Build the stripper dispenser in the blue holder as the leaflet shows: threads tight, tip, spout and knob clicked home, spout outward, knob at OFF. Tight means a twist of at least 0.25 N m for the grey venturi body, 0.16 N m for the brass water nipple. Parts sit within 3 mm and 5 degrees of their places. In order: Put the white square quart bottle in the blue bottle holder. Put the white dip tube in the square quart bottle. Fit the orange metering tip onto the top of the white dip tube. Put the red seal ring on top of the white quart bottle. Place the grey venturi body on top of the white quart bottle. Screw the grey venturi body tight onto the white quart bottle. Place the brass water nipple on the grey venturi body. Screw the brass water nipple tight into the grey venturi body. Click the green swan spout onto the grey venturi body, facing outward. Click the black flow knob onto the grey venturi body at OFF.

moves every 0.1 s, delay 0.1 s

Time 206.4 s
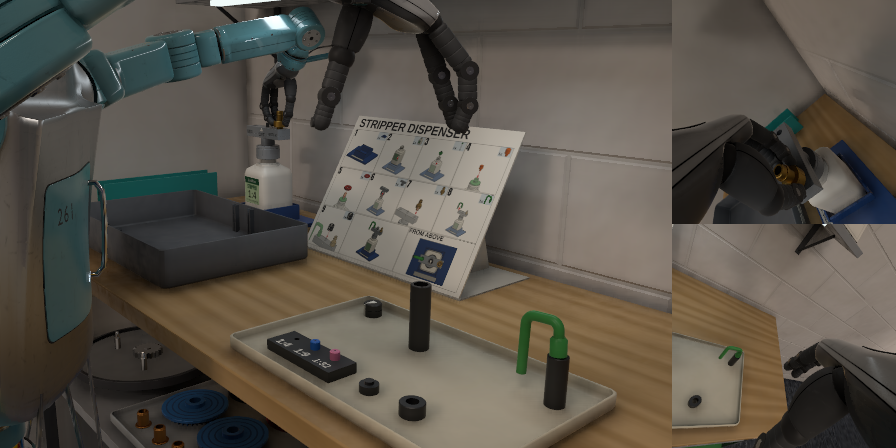C513 R516508402500600500599500510096t515488623i521606624m504606625e458493343 L472529641500600500559500419020t517472624i523437625m506438625e419496593

L500500500499549500500t499491498i500504499
L500500500500549500500t499489497i500505499m500506497
L500500500500549500500
L500500500499550500500t498489497
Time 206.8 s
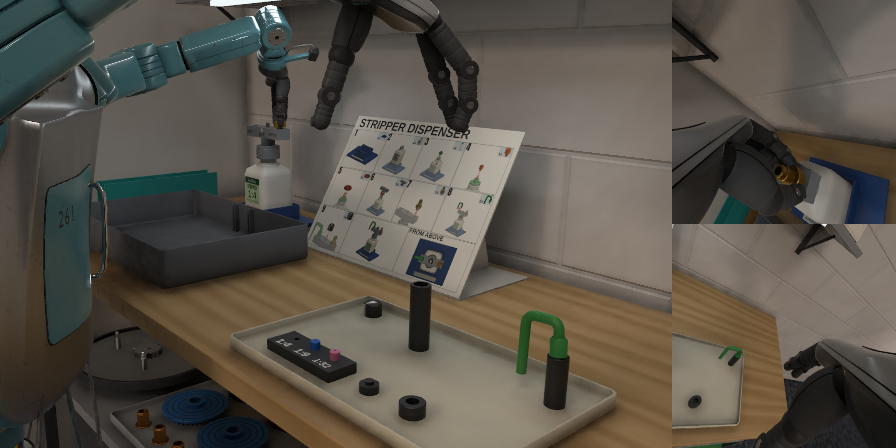C513 R516508402500600500599500510096t515488623i521606624m504606625e458493343 L472529641499600500492500400019t517472624i524438625m506438625e402505596

L500500500499550500500i499504499m500507498
L500500500500550499500
L500500500500549499500
L500500500500549500500
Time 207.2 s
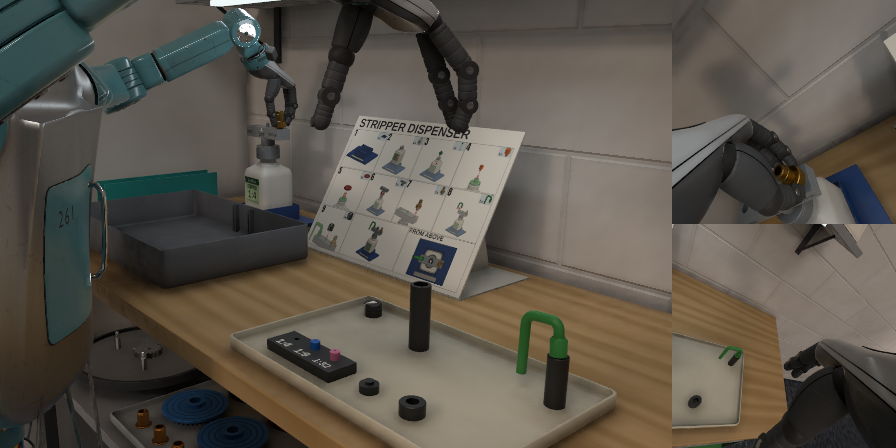C513 R516508402500600500599500510096t515488623i521606624m504606625e458493343 L472529641500600500428500431019t516472624i524438625m507438625e395510596

L500500500500550501500
L500500500500549500500
L500501500500546500500
L500500499500536500500e533476496
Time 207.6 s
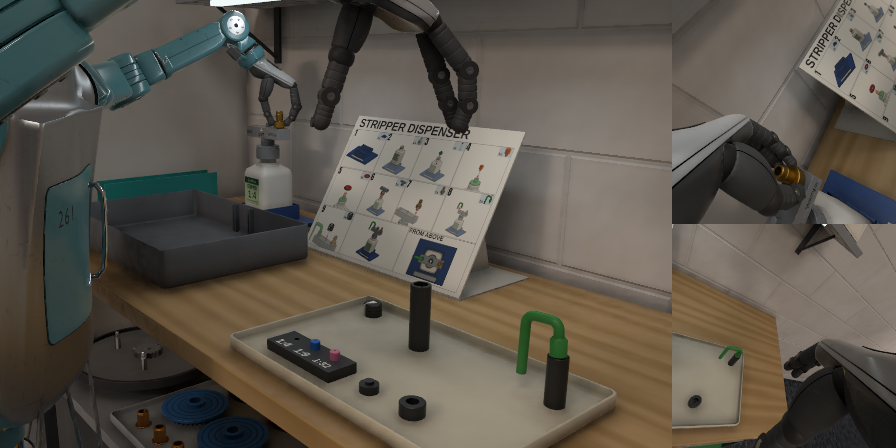C513 R516508402500600500599500510096t515488623i521606624m504606625e458493343 L472530641500600500400500494019t516472624i524438625m507438625e403504596

L500500499500524500500
L499500500500512500500
L500500500t499491498i500503499m499506497
Lt499493499i500502500m499506498
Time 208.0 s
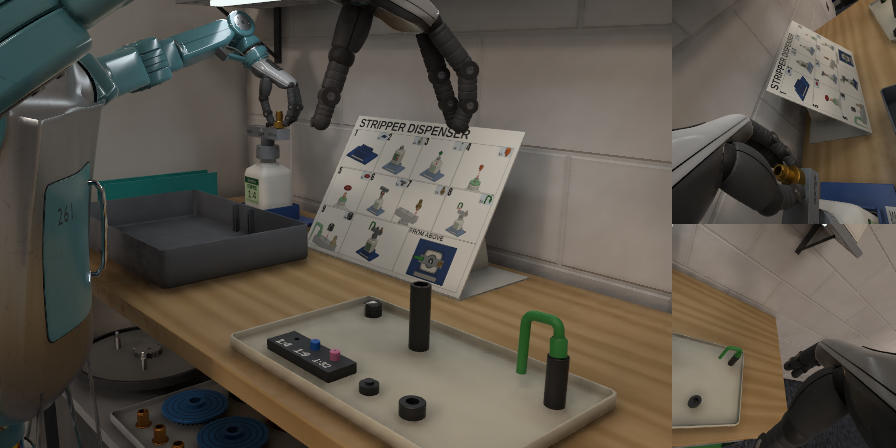C513 R516508402500600500599500510096t515488623i521606624m504606625e458492343 L472530641501600500403501524019t516472624i524438625m507438625e410499595

hold
Lt499492498m500505498
L500500500501501500500t499496499i500501500m500503499
L500500500500503500500t500500499i500500499m500500499
L500500500500503500500t500501500i500499500m500499500
